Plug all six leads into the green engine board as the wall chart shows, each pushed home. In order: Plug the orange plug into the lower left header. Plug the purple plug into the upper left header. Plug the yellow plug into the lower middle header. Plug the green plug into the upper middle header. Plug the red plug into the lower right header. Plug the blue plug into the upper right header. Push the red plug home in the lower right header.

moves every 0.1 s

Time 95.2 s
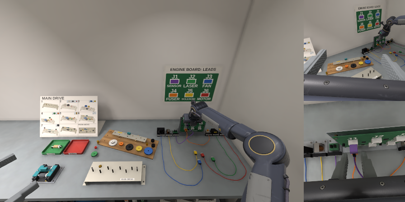C530 R563637413500587550600499502026e587576310 L419576296549508587585516450110e453545208

R509498457500502501500
R511508451500503501500
R511513449499503500500
R509519452499502500500
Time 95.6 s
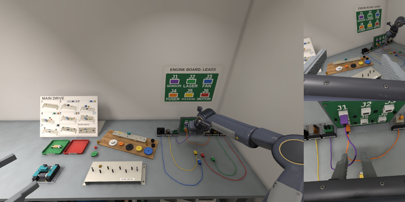C529 R567639395501586550600500498026e593566296 L419576296549508587585516450110e453545208

R508527456499502500500
R506534464
R503537472
R501533481500500500500
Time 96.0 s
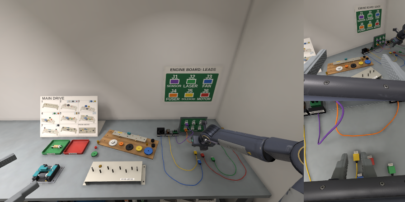C529 R569652380502587550600500497026e595562289 L419576297549508587585516450110e453545208

R500524488
R500514493
hold
hold
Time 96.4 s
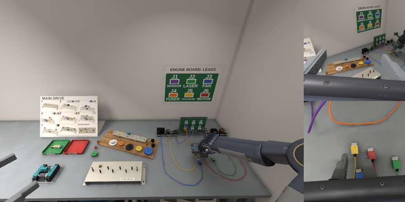C529 R569659377502587550600500496026e595562290 L419576296549508587585516450110e453545208

hold
hold
R500503502
R501508505
R501513507
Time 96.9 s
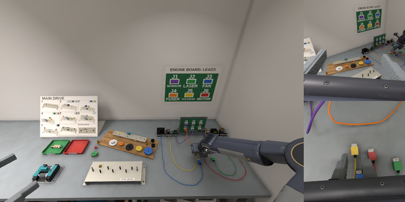C529 R570661378502587550600500497026e595563292 L419576296549508587585516450110e453545208

R501514507
R500514506
R500510503
R500506501
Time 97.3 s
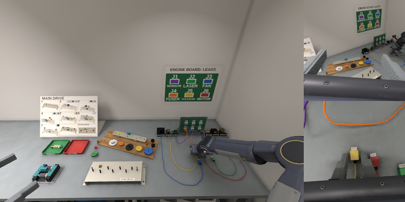C529 R570667380502587550600500496026e595567296 L419576296549508587585516450110e453545208

hold
hold
R500499499500500500474
hold
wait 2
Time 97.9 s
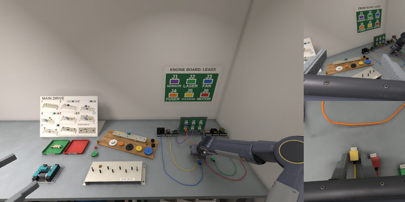C529 R570667381502587550600500496019e595567296 L419576296549508587585516450110e453545208

hold
hold
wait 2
R500492501
R501483504
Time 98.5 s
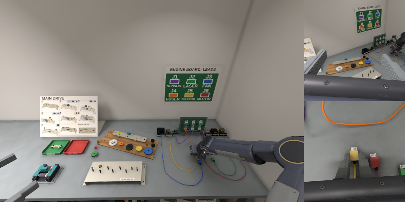C529 R570666381502587550600500496016e595567296 L419576296549508587585516450110e453545208

R504472512
R507466522500498500500
R512470535500496500500
R513481545500495500500
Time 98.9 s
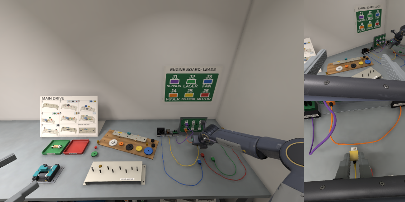C529 R573654390501587549600500499016e597568296 L419576297549507587585516450110e453545208

R510494550
R504501549
R500504539501499500500
R499502527
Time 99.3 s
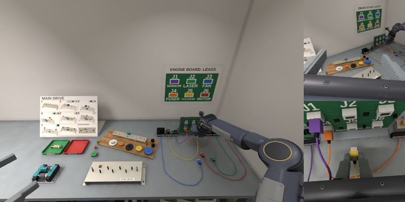C530 R575654409499587549600500502016e596581307 L419576296549508587585516450110e453545208

R500500518
R499499512
R499500507
hold
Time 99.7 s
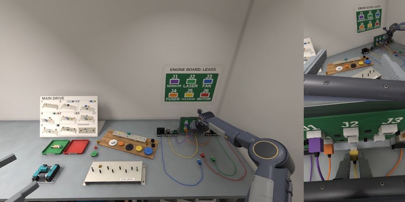C530 R575654415499587549600500502016e594585312 L419576296549508587585516450110e453545208

R500499499
hold
hold
R500499500
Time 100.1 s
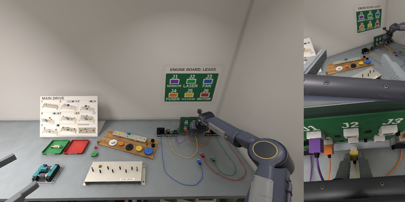C530 R575654415499587550600500502016e594585312 L419576296549508587585516450110e453545208

R500498502500501500500
R500498503
R500499504
R500499504
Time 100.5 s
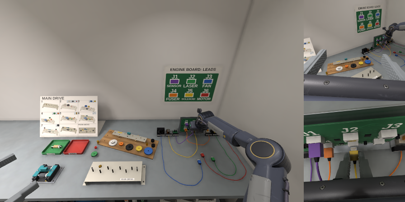C530 R575654417499587549600500501016e593586313 L419576296549508587585516450110e453545208

R500499505
R500498506
R500498507
R499498508
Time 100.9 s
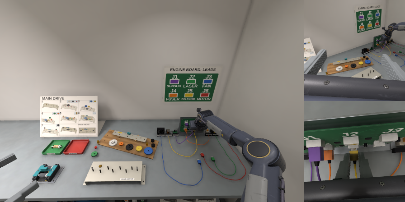C529 R575654418499588548600500502016e592588315 L419576297549507587585517450110e453545209

R500499510
R500499509
hold
R500498504
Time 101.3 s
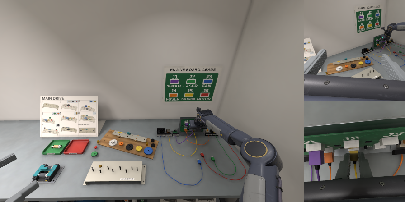C529 R575654420499588548600500501016e591589316 L419576297549507587585517450110e453545209

R500498501
R500498499
R500498497
hold
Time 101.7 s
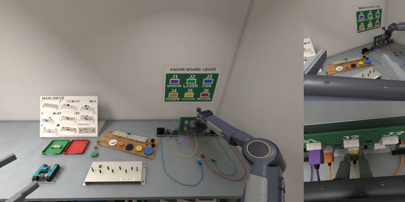C530 R575654419499587550600500501016e591588314 L419576296549508587585516450110e453545208

hold
hold
R500498497500500500510
R500498497500500500509
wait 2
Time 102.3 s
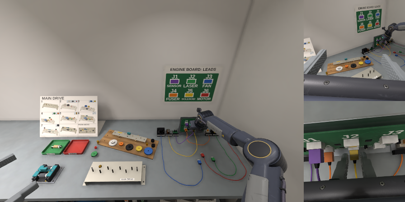C530 R575654418499587550600500501025e592588314 L419576296549508587585516450110e453545208

hold
hold
R499497498
R499490494
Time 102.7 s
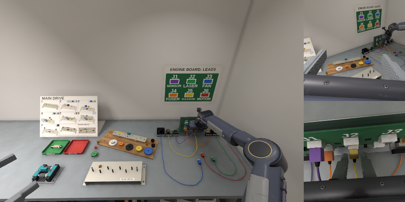C530 R575653418499587550600500501025e592587314 L419576296549508587585516450110e453545208

R502484485
R507483475
R513489464500499500500
R517497454
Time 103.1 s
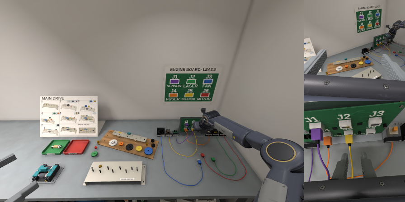C530 R579648406499587550600500502025e597579305 L419576296549508587585516450110e453545208

R521503449499499500500
R522505448
R521506448499499501500
R520508448499498501500
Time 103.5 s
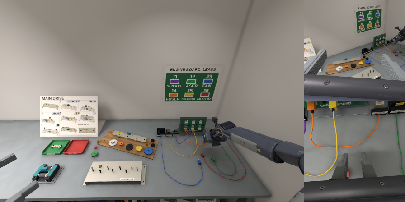C529 R588650385498587549600500503025e604569288 L419576297549508587585516450110e453545208

R518512449
R514517453
R508518463
R504515475
